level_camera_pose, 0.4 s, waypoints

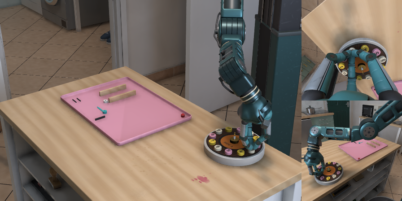R 291 806 1299, 1 100 0, -93 0 37, 0, tips 0 -7 152, 7 4 152, -7 4 152. Base. Camera 860, -1 45 89, 100 2 0
R573702575501600500407500537000t500500500i500500500m500500500 B500500500

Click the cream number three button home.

R573707576500600500407500537059t500541463i456474442m545474442
